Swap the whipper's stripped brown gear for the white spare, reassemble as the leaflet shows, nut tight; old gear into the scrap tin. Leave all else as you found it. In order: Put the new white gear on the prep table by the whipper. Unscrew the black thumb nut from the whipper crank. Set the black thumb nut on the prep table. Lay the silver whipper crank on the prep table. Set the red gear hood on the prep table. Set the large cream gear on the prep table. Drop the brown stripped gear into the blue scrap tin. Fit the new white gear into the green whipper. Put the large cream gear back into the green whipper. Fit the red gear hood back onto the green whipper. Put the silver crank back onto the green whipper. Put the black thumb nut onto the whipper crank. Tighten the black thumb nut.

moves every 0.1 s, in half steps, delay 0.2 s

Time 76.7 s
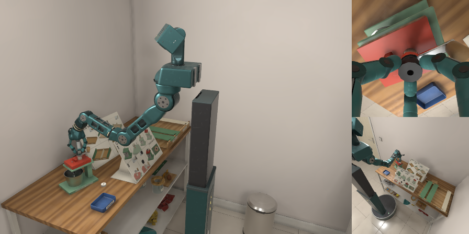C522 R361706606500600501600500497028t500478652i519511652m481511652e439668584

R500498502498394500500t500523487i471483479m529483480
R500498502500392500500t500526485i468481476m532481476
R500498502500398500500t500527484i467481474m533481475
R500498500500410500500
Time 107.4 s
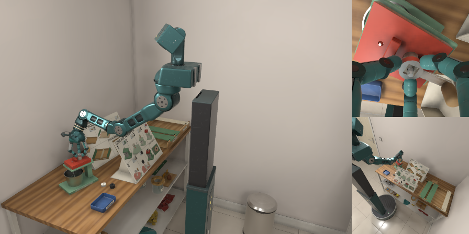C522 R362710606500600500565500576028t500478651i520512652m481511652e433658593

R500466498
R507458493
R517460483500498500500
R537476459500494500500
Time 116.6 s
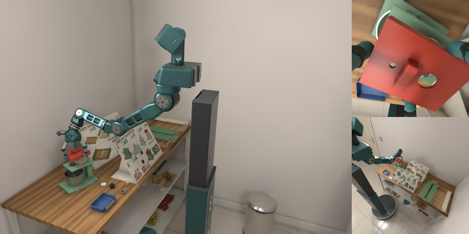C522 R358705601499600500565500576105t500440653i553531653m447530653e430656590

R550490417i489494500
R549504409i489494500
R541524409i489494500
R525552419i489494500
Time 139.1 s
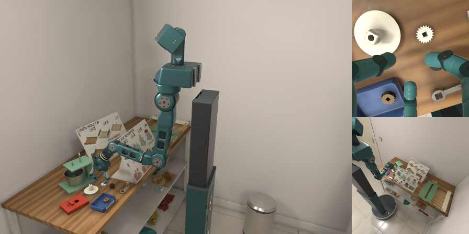C522 R399739586489598514596506528044t500470652i526515652m474515652e486692567

R491516529490534513500
R492516527490534513500
R492516527490534513500
R492516525490532513500
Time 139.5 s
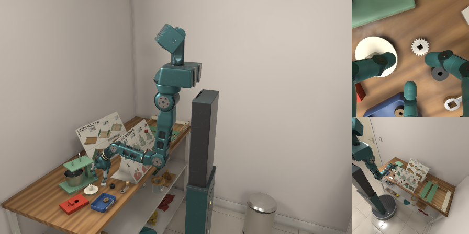C522 R396742592484598509599516503044t500470652i526515652m474515652e486692568

R495520517492522509500
R496520510497512506500
R499514504500504502500
hold
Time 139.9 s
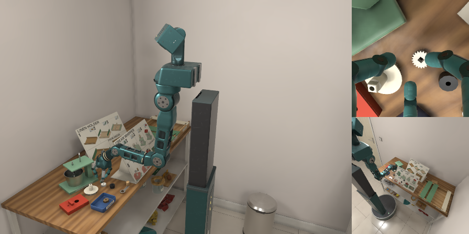C522 R395746597477597506595523480044t500470652i526515652m474515652e487692568

R500500500
hold
R500502500
R500516500
R498530502
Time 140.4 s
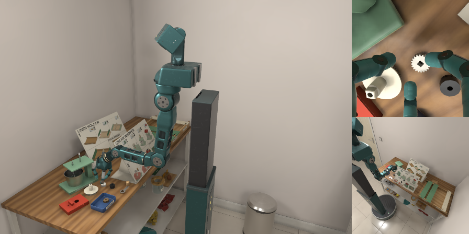C522 R394747598476597506594524478044t500470652i526515652m474515652e487692568

R498536502
R498534502
R500522500
R500508500
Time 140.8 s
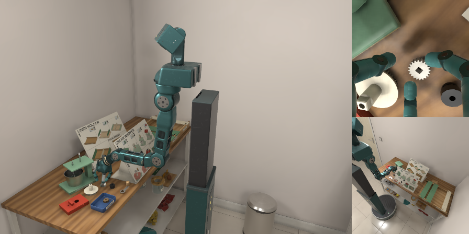C522 R394754598477597506595524478044t500470652i526515652m474515652e486692569

hold
Rt500502500i498499500m502499500
Rt500507500i496498500m504498500
Rt500504500
Rt500504500i496498500m504498500
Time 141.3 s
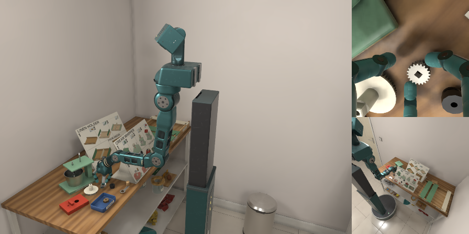C522 R394756598476597506594524478044t500470652i526515652m474515652e485692569

Rt500504500i496498500m504498500
Ri496498500m504498500
Rt500499500i498499499m502499499
Rt500502498i494497497m506497497
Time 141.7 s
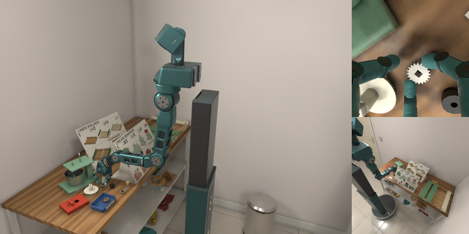C522 R394756598476597506594524478033t500476652i522513652m478513652e485692569

Rt500505497i490494495m510494495
Rt500506497i490494495m510494495
Rt500504499
hold
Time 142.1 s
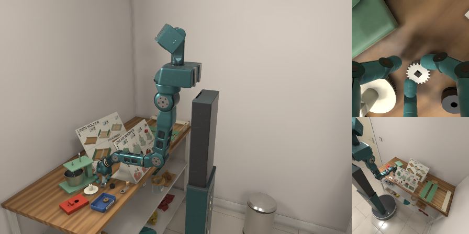C522 R394756598476597506594524478029t500479650i521512652m480512652e485692569

hold
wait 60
R500482500
R500464500
R498450500498494500500
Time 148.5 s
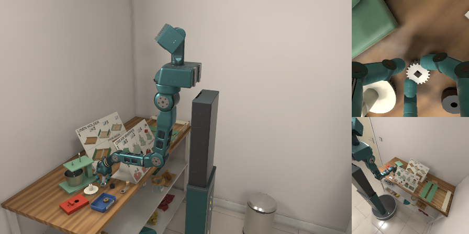C522 R394756598476597506594524478026t500483649i521512651m480512651e485692569

R496442499498486500500
R492426501500480500500
R492410501500476500500
R490398500500472500500
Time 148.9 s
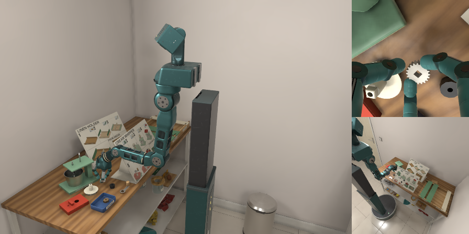C522 R394746598476597504595524482026t500483649i521512651m480512651e486692569

R490394500500470500500
R490392500500470500500
R492394501498470498500
R490392500498470498500
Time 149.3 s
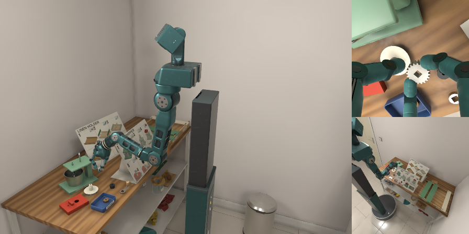C522 R392725598475597500597525502026t500483649i521512651m480511651e481691572

R489392502500470498500
R490394500500470498500
R490398500498472500500
R492410501498476500500
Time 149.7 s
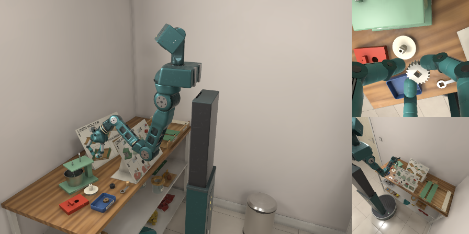C522 R390702597476597495594525523026t500483649i521512651m480511651e469687579

R490428500498480498500
R480450499498484498500
R468470497498486500500
R456496495500484500500
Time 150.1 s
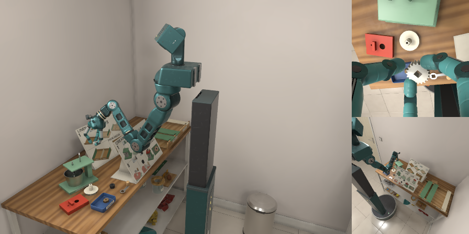C522 R388683597478597490588524540026t500483649i521512651m480511651e456679588

R448516496500482500500
R440536496500476500500
R434550495500470502500
R428560496500466502500
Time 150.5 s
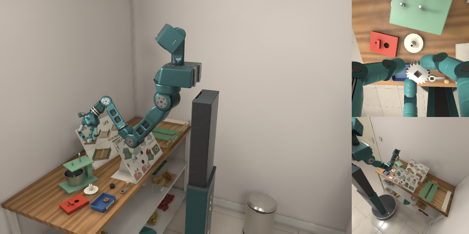C522 R379681597480597487583524550026t500483649i521512651m480511651e448674590

R424564496500464502500
R426562496500466502500
R432556495502468502500
R446544495502474502500
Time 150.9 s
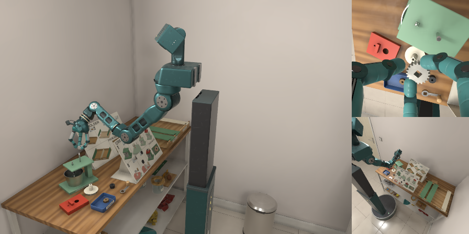C522 R364693595484597482568524569026t500483649i521512651m480511651e440667591

R462532498502482502500
R480518499
R494504499500498500500
hold
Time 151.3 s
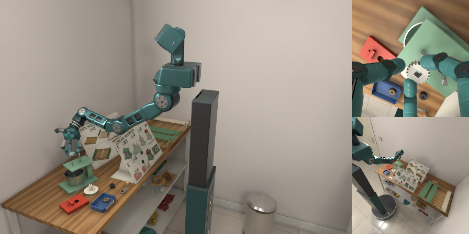C522 R353703594487597480554524581026t500483649i521512651m480511651e430654594

hold
hold
R500504502
R500516500e502518500
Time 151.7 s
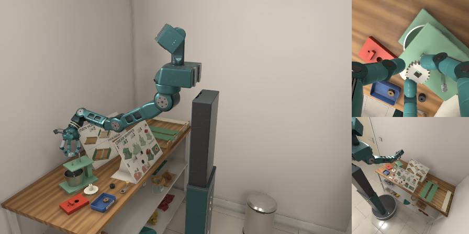C522 R352703594487597479553524581026t500483649i521512651m480511651e429652594

R500528500e502532500
R502532500e502536500
R500522502e500524500
R500510500
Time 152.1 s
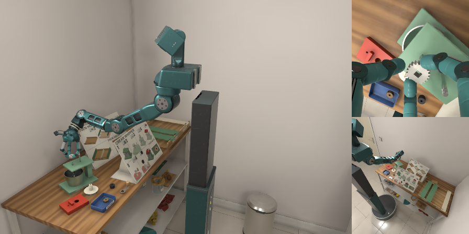C522 R352707594487597479553524581026t500483649i521512651m480511651e429656594

hold
hold
hold
hold
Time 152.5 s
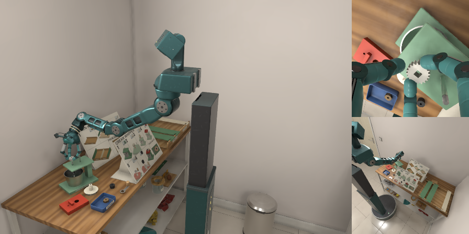C522 R352710595487597480553524581026t500483649i521512651m480511651e429659594

R500502500
R500510500
R500516500500498502500
R500512500
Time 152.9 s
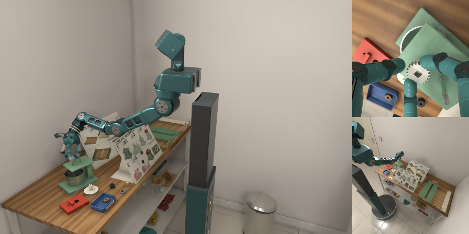C522 R352710594487597480553524581026t500483649i521512651m480511651e429659594

hold
R500500500
hold
hold
R500508498504502499500
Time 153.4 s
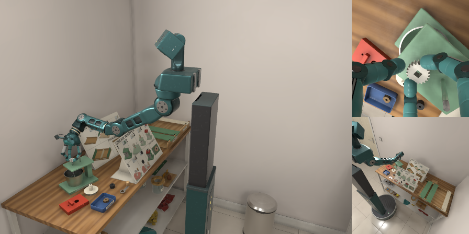C522 R352712594487597479552525582026t500483649i521512651m480511651e429659594

R500518498507502497500
R498524498
R498524498
R500526500
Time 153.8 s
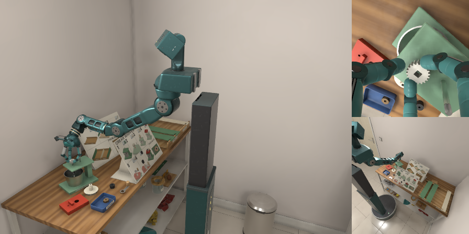C522 R352715594488598482553522582026t500483649i521512651m480511651e429660593

R502524500
R502514500
R500504500
hold
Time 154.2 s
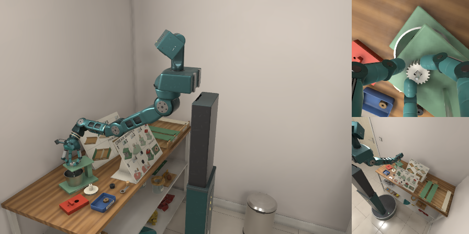C522 R352720594488598482553522582026t500483649i521512651m480511651e429659593

hold
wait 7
R500498500t500497501i494496498m506497498
Rt500491502i500500499m499500500
Rt500487503i505503501m495503501
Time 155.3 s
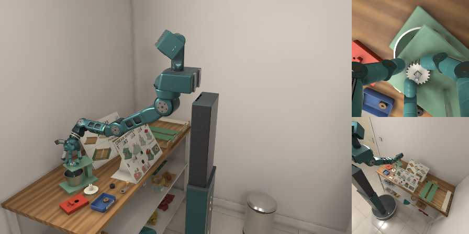C522 R352720594488598482553522582026t500483649i521512651m480511651e429659593

Ri505503501m494504501
R500496500i505503501m494503501
R500482500
R500468500t500501500i499500500m501500500
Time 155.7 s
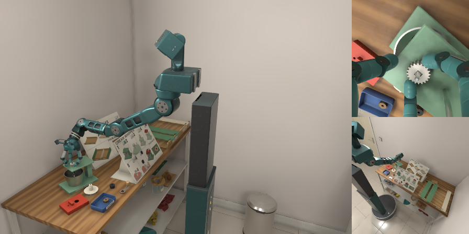C522 R352720594488598482553522582039t500472652i524514652m477513652e429659593

R502456498t500504499i494496498m507496498
R509452497t500501500i498499500m502499500
R520466491502494498500t500503499i497498499m503498499
R535486483507486495500t500499501i502501501m498501501
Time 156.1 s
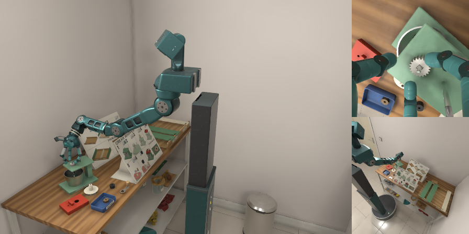C522 R352713594487598482553522582041t500472652i525514652m475514652e429660593

R555498475511478494500
R570500469513474494500
R577506466515472492500
R575512466515472492500
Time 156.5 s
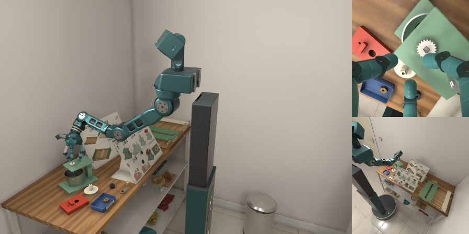C522 R359709591491599486545517588039t500472653i524514652m476514652e433666590

R566532470513476494500
R553552476509482493500
R535576483507488495500
R522590489505492497500
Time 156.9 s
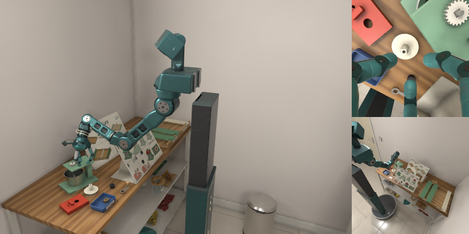C522 R375712584496600496528505596040t500472653i525514652m476514653e441677584

R517590493502494498500
R513580494502496500500
R509562495502496500500
R504542499
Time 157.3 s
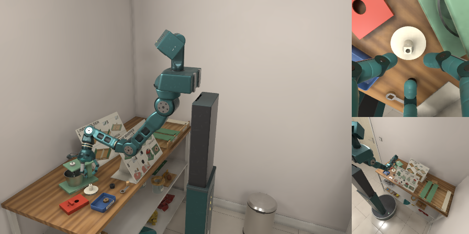C522 R381730582499600499521501598040t500472653i525514652m476514653e447682580

R502522500
hold
hold
hold
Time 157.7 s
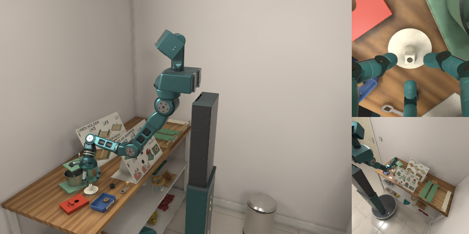C522 R382740581499600500520500598040t500472653i525514652m476514653e449684579

R500512500500502500500
R500524500
R500536498500502498500
R500540498500504500500
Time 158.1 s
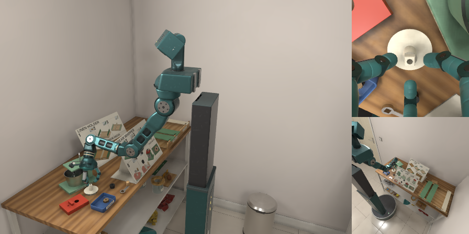C522 R383742581500600500520500598040t500472653i525514652m476514653e449684579

R500538500500504500500
R502530500
R500516500
hold
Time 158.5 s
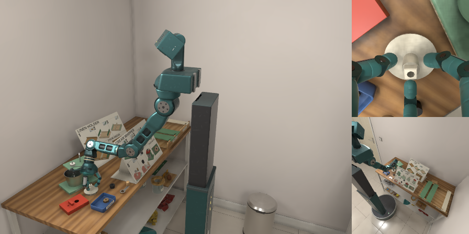C522 R383750581500600500523500597040t500472653i525514652m476514653e449684579

hold
Rt500504500i498499500m503498500
Rt500509500i493496500m508496500
Rt500513500i489494500m511494500
Rt500506500i490494500m507496500
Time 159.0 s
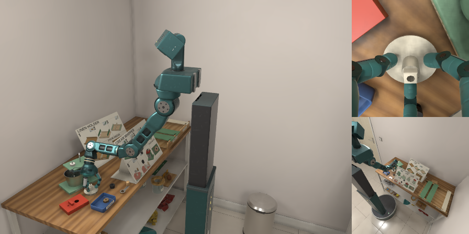C522 R383751581500600500523500597039t500472653i524514653m476514653e449684579

Rt500506500i495497500m505497500
Rt500504498i496498498m504497498
R500500500t500510495i490494494m511494494
Rt500514493i484491490m516490490
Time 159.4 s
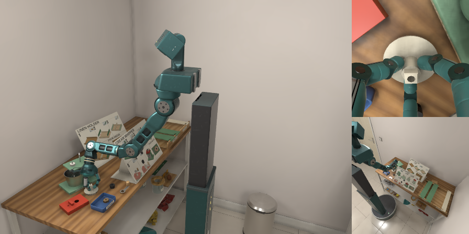C522 R383751581500600500523500597021t500482654i517510654m484509654e449684579

Rt500514493i483490490m517490490
Rt500509496i488493494m511494494
hold
hold
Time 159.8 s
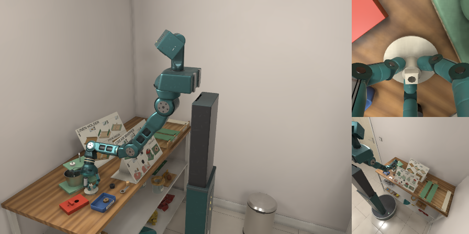C522 R383751581500600500523500597018t500484652i516509653m485509652e449684579

R500484500
R500468500498502500500
R502460502498506500500
R503458507500512500500i487492493m512493494
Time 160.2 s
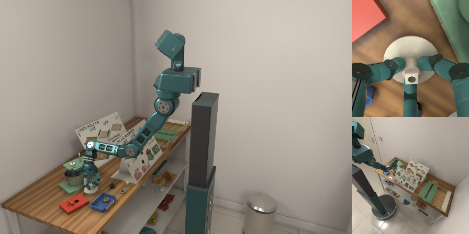C522 R382749581500600500523500597019t500484652i517510653m485509653e449684579

R506448511500518500500t500511495i485492492m514492492
R508434515500524500500t500512494i484491491m516491491
R509420518500530500500i483490490
R509410520500534498500
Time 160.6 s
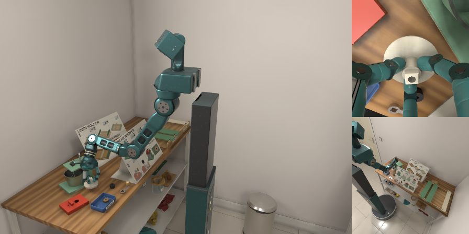C522 R383738583500600500533501594019t500484652i516509653m485509652e451685579

R511406522500536498500t500512494
R509404522500536500500
R509408520500534500500
R507412521500534498500
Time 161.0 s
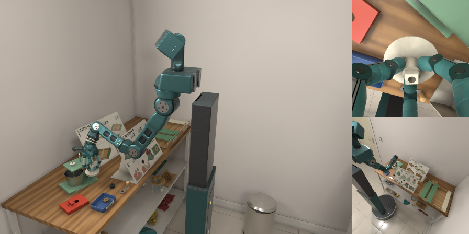C522 R386719587500600500556500583018t500484652i516509652m485509652e453686580

R498426522500534498500
R486440524500534500500
R465458531500532500500
R443470537500532498500
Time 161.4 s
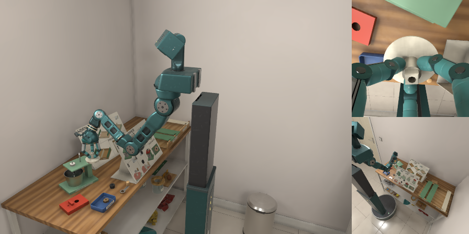C522 R386702592500600500575500566018t500484652i516509652m485509652e449683583

R426484543500534498500
R420496542500534500500
R427500537502530502500
R443500529502524502500
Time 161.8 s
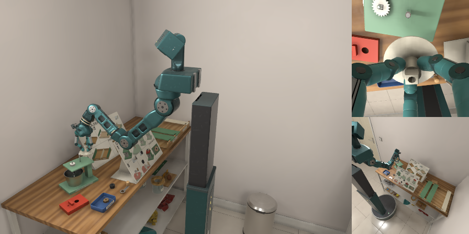C522 R373696600501600499589499546018t500484652i516509652m485509652e441675587

R460502520502516502500
R476506512502508502500
hold
R498502502
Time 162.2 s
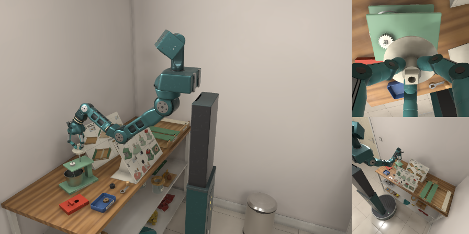C522 R362697606501600499595500531018t500484652i516509652m485509652e434668589

hold
hold
R500506498502502500500
R501516496
R501526496
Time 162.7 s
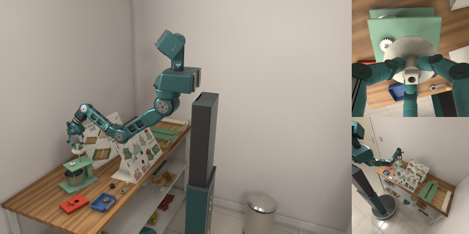C522 R361697606500600500595500531018t500484652i516509652m485509652e434667590

R500532498
R500536500m517492491
R500540500m517492491
R500540500m517492491
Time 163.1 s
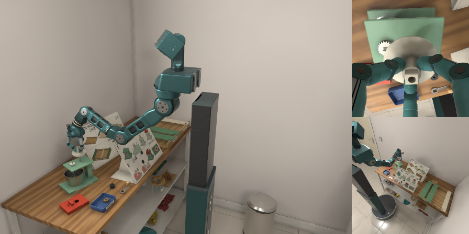C522 R361702606500600501595500530018t500484652i516509652m485509652e435669588

R500538500m517492491
R500534500m517492491
R502530500m517492491
R502518500m517492491
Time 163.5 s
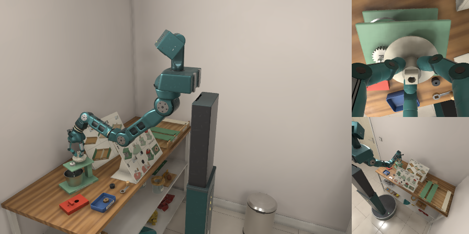C522 R361711606500600501595500530018t500484652i516509652m485509652e437671588

Rm517492491
Rm517492491
Rm517492491
R500500500500500498500t500509496i487493493m513494493
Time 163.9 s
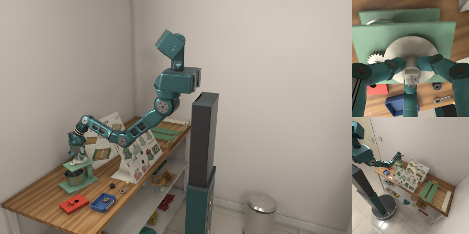C522 R361715606500600501595500530018t500484652i516509652m485509652e438672587

Rt500503499i495497498m504498498
R500498500t500499500i501500500m499500500
Rt500499500m499501500
Rt500498500i501501500m499501500
R500498500t500498500i502501500m498501500
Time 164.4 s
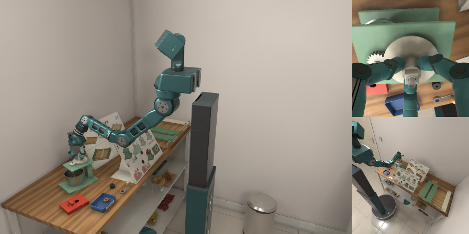C522 R361715606501600501595499530022t500482653i518510653m484509653e438672587

R500496500t500494500i505503500m495503500
R500482500t500490500i508505500m492505500
R502466498t500498500i501500500m499501500
R513452492500498500500t500496500i503502500m496502500
R528448480500492500500t500493500i506503500m493504500
